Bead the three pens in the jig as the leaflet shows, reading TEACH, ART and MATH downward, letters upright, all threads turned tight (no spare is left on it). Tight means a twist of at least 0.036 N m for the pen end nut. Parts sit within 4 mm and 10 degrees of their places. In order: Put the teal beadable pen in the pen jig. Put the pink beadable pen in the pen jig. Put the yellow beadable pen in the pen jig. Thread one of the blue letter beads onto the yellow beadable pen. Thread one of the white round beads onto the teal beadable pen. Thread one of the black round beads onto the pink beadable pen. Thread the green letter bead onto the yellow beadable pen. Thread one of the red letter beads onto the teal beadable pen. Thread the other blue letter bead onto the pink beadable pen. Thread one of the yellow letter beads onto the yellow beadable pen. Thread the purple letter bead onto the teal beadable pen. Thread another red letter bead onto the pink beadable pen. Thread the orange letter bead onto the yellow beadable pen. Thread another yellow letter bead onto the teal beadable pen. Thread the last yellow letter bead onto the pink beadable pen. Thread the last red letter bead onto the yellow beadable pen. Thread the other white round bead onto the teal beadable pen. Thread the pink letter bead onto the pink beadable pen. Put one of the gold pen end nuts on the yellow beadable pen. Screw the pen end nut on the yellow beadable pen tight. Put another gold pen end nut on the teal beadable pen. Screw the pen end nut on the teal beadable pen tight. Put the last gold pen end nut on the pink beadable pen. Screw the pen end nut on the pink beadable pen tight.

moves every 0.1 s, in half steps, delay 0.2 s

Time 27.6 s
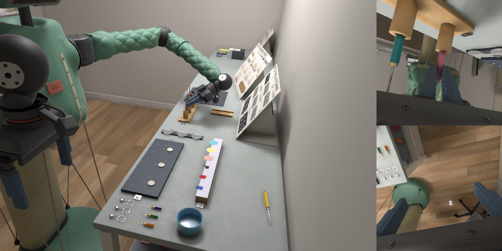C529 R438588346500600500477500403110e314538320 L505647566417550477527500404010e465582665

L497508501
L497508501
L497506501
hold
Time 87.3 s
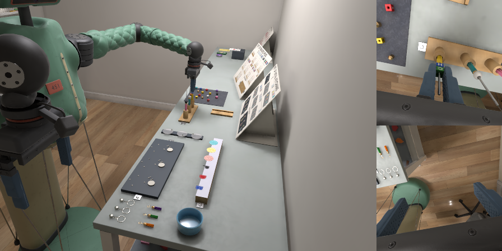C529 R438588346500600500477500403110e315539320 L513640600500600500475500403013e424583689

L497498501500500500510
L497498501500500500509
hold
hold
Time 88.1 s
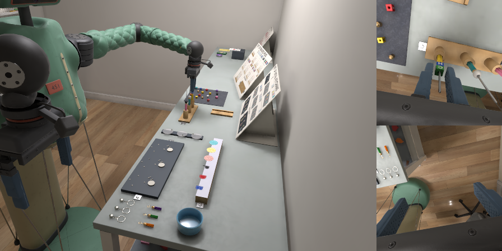C529 R438588346500600500477500403110e315539320 L513637600500600500475500403022e424582689

L506424508
L517450518
L531490534500496500500
L545530549500492500500
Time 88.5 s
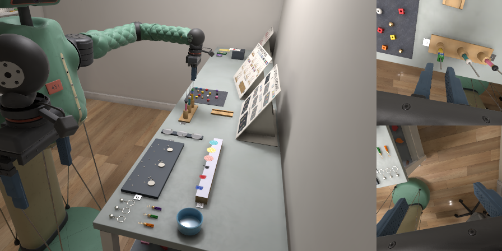C529 R438588346500600500477500403110e315539320 L515623602500600500475500403022e424581689

L551558555500488500500
L553572556500484500500
L549576555501484498500
L548580552501484498500
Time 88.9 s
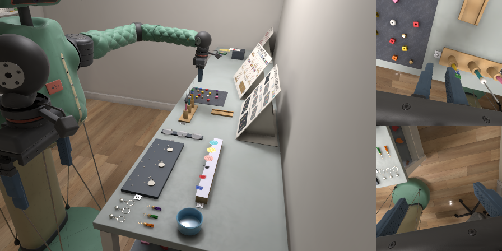C529 R438588346500600500477500403110e315539320 L526633613499600500484499401022e425582688

L545584547501486498500
L541584541501488498500
L531576534e523508493
L514558520
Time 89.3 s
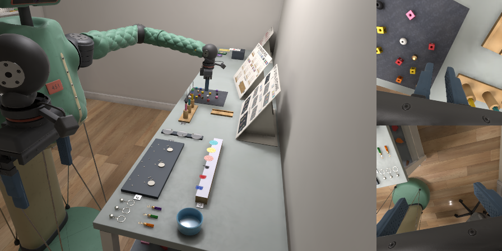C529 R438588346500600500477500403110e315539320 L536652623500600500494500400022e428585687

L504532506501498498500
L498514499
hold
hold
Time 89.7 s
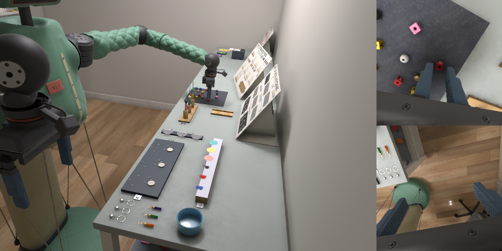C529 R439588346500600500477500403110e315539320 L538661626500600500496500400022e429586687

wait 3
L499496497
hold
L498496499
hold
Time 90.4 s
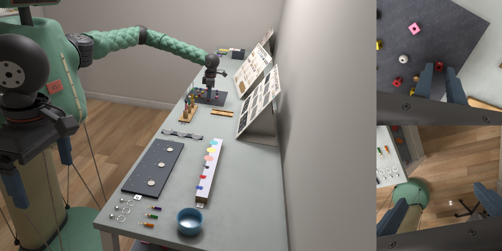C529 R438588346500600500477500403110e315539320 L539661626500600500496500400022e429586687

hold
L497508501500502500500
L495520502500504500500
L496524501
L498518499
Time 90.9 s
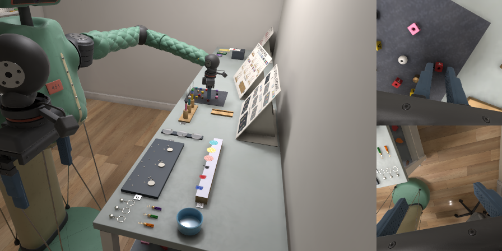C529 R438588346500600500477500403110e315539320 L538663626500600500495500400022e429586687

L498510499
hold
hold
L498496499500500500487
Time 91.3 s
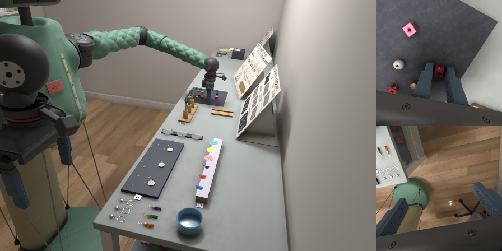C529 R439588346500600500477500403110e315539320 L538667626500600500494500400022e430587686

hold
L500496500
hold
L497492501
L496474501
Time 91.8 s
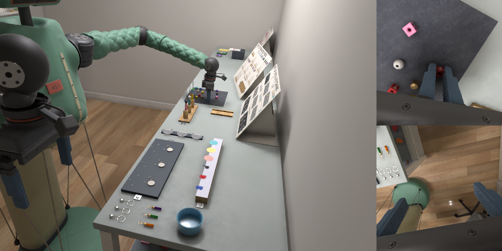C529 R438588346500600500477500403110e315539320 L538666626500600500494500400013e430587686

L495450496
L489426483500502500500
L479408469500504500500
L467406455500506500500
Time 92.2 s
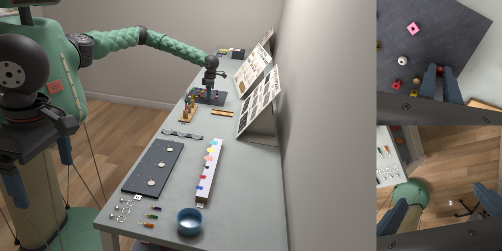C529 R439588346500600500477500403110e315539320 L538661626500600500494500400013e429586687

L458410443500510500500
L454420436500512500500
L450424430499512502500
L449432428499512502500
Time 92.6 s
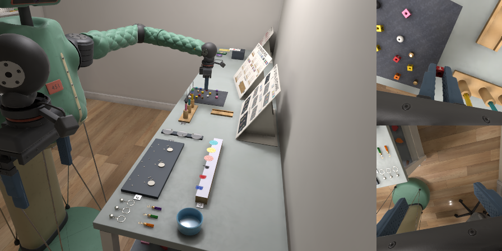C529 R438588346500600500477500403110e315539320 L532642617501600500490500401013e427584688

L447436425499512502500
L446442422500510500500e529492491
L443446419500510500500e532490488
Re509496499 L447458427e532492486
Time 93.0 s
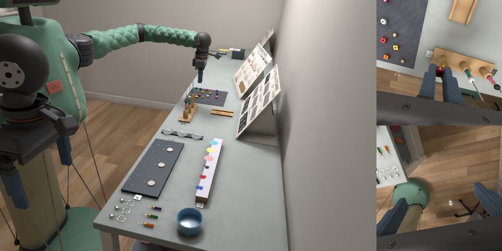C529 R438588346500600500477500403110e315539320 L520626599500600500480500402013e430582686

L455476440499504502500
L471498461
L486518480
L495518496
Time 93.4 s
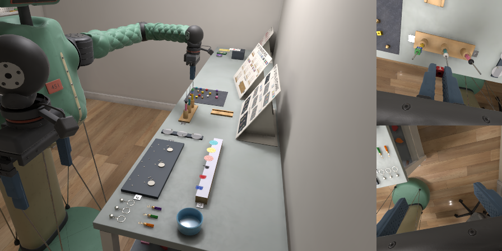C529 R438588346500600500477500403110e315538320 L509618584500600500475501403013e435581684

hold
hold
hold
hold
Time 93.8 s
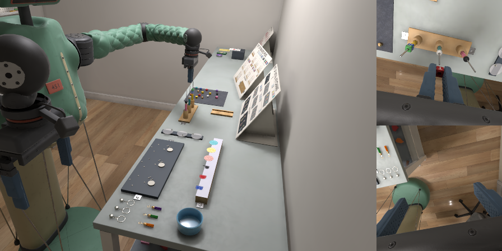C529 R438588346500600500477500403110e315538320 L509621583500600500475500403013e435581684

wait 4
L497500501
L497504501
L499508502498500499500
L499510502
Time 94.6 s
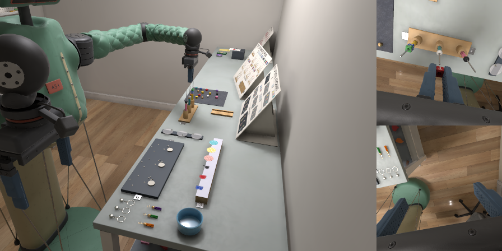C529 R438588346500600500477500403110e315538320 L509622583500600500475500403013e435581684

L497510501
L497508501
L497508501
L498508499
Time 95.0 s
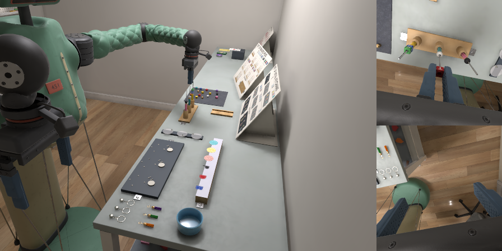C529 R438588346500600500477500403110e315538320 L509624583500600499475499403013e434582685

L498508499
L499508502
L499508502
L497508501
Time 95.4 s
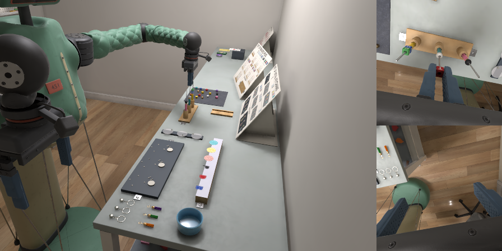C529 R438588346500600500477500403110e315538320 L509626583500600499475499403013e434582685

L497508501
L497508501
L498508499
L498510499
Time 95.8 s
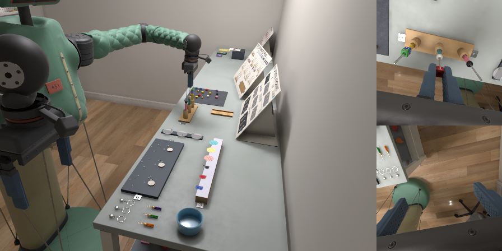C529 R438588346500600500477500403110e315538320 L509629583500600499475499403013e434582685

L497510501
L497508501
L497508501
L499508502
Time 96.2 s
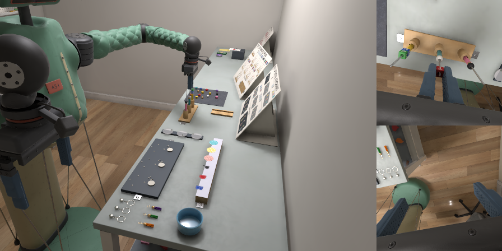C529 R438588346500600500477500403110e315538320 L509631583500600499475499403013e434583685

L499508502
L498508499
L498508499
L497508501
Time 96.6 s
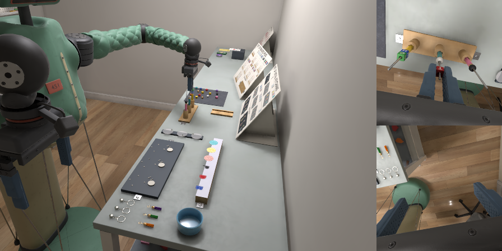C529 R438588346500600500477500403110e315538320 L509634583500600499475499403013e434583685

L497508501
L497508501
L498508499
L498508499
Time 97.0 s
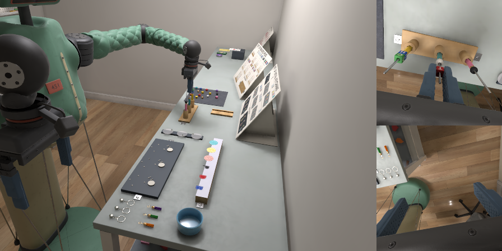C529 R438588346500600500477500403110e315538320 L509636583500600499475499403013e434583685

L499508502
L499508502
L497508501
L497508501
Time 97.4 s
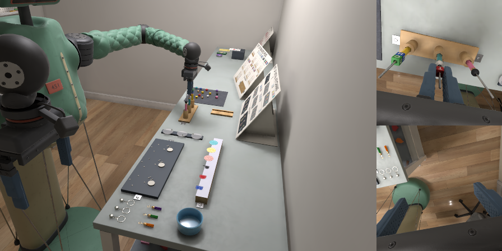C529 R438588346500600500477500403110e315538320 L509638583500600499475499403013e434584685

L497506501
hold
hold
hold
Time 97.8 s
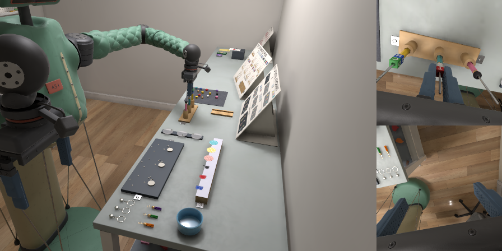C529 R438588346500600500477500403110e315538320 L509640583500600499475499403013e434584685

L498498499500498500510
L497498501500498500509
L499498502
hold
L498486499
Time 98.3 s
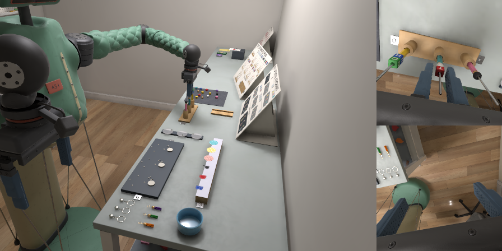C529 R438588346500600500477500403110e315538320 L509640583500600499476499403022e434584685

L497464501
L497438501501500498500
L497420501
L500422513
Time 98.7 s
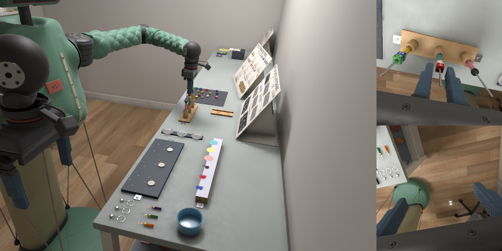C529 R438588346500600500477500403110e315538320 L509633583500600500476500403022e434583685

L507444536
L512470563502498501500
L518492589500496500500
L521508600500494500500
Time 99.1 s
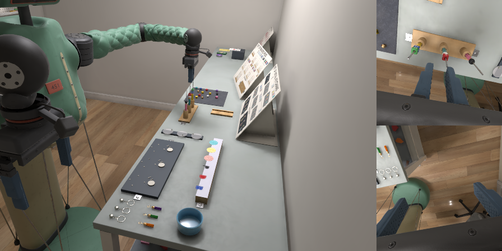C529 R438588346500600500477500403110e315538320 L510622588501600500476500403022e432582686

L521518605500492500500
L521522600500492500500
L521526600500490500500
L523530601501488498500e465502511
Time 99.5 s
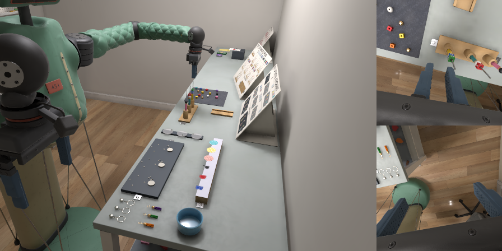C529 R438588346500600500477500403110e315538320 L515625612500600500481500402022e417580691

L520534602503488499500e471504509
L520534596502488501500e479504506
L520536596500488500500e482502504
L520542598501488498500e485502506
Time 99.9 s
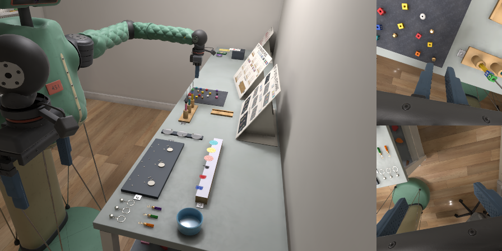C529 R438588346500600500477500403110e315539320 L520632634500600500490500400022e409580693

L518542595501490498500e488500504
L520544591501490498500e497500503
L519552587502492501500e504502499
L517558580502494501500e511504499
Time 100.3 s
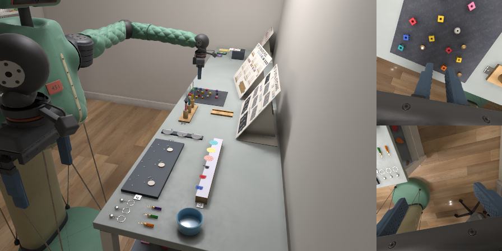C529 R438588346500600500477500403110e315539320 L525641653500600500498500400022e405580694

L514562570501496498500e511506498
L510560552
L502548524
L500530506
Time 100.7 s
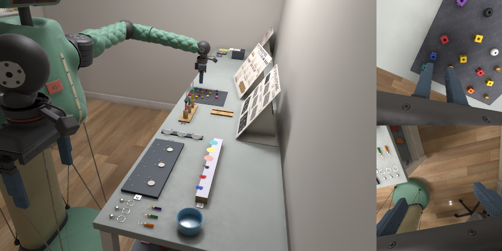C529 R439588347500600500477500403110e315539320 L528655670500600500502500400022e406581694

hold
hold
hold
hold
